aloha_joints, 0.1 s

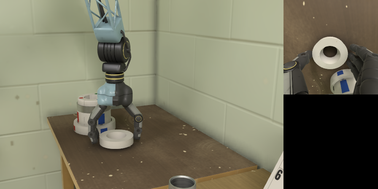R joints 38 51 27 111 -46 29 -111, 640 -171 817, 0 0 -100, -68 73 0, 113, tips 0 -70 176, 30 67 178, 0 66 178, -30 67 178. Torso joints 558. Camera -85 -903 1206, 74 63 -24, 65 -76 0
[0.657, 0.890, 0.464, 1.941, -0.795, 0.506, -1.944, 0.74, 0.000, -0.070, 0.176, 0.030, 0.067, 0.178, 0.000, 0.066, 0.178, -0.030, 0.067, 0.178, 0.558]

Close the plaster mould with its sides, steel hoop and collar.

[0.653, 0.894, 0.458, 1.940, -0.800, 0.500, -1.940, 0.65, 0.000, -0.069, 0.176, 0.030, 0.055, 0.178, 0.000, 0.055, 0.178, -0.030, 0.056, 0.178, 0.558]
